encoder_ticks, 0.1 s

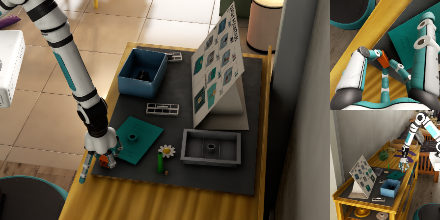R joints 29 37 123 27 23 -31, 446 -163 42, 7 16 -98, 92 -40 0, 30, tips 0 -25 147, 103 -33 138, 11 15 145, -14 21 147, -103 -34 137. Torso joints 692. Base. Camera 587 -1390 1338, 3 75 -67, 100 -4 0
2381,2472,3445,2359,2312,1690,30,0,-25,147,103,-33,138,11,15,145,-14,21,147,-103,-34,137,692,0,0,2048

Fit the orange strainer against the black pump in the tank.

2381,2463,3448,2354,2317,1696,15,0,-18,143,99,-32,140,10,14,144,-10,13,143,-99,-32,140,693,0,0,2048
